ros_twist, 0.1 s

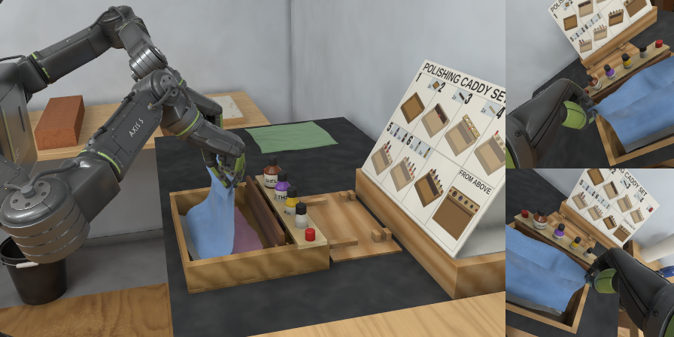R 501 -221 185, 2 6 -100, 100 1 2, 0, tips 16 51 121, 15 65 124, 7 45 63, -10 43 56, -22 42 51. L 498 -8 187, 4 -5 -100, -100 -4 -4, 0, tips 19 -40 123, 21 -54 125, 7 -45 63, -11 -43 56, -22 -42 51. Base. Camera 386 -1121 591, 17 91 -39, 98 -20 -5

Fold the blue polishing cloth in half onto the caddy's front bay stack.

right_twist: {linear: {x: 0.005, y: -0.003, z: -0.004}, angular: {x: 0.01, y: -0.04, z: -0.04}}
right_gripper: {position: 0.000}
right_thumb: {thumb_x: 0.000, thumb_y: 0.000, thumb_z: 0.000}
right_index: {index_x: 0.000, index_y: 0.000, index_z: 0.000}
right_middle: {middle_x: 0.000, middle_y: 0.000, middle_z: 0.000}
right_ring: {ring_x: 0.000, ring_y: 0.000, ring_z: 0.000}
right_little: {little_x: 0.000, little_y: 0.000, little_z: 0.000}
left_twist: {linear: {x: 0.004, y: 0.001, z: -0.003}, angular: {x: 0.00, y: 0.00, z: 0.00}}
left_gripper: {position: 0.000}
left_thumb: {thumb_x: 0.000, thumb_y: 0.000, thumb_z: 0.000}
left_index: {index_x: 0.000, index_y: 0.000, index_z: 0.000}
left_middle: {middle_x: 0.000, middle_y: 0.000, middle_z: 0.000}
left_ring: {ring_x: 0.000, ring_y: 0.000, ring_z: 0.000}
left_little: {little_x: 0.000, little_y: 0.000, little_z: 0.000}
cmd_vel: {linear: {x: 0.000, y: 0.000}, angular: {z: 0.00}}
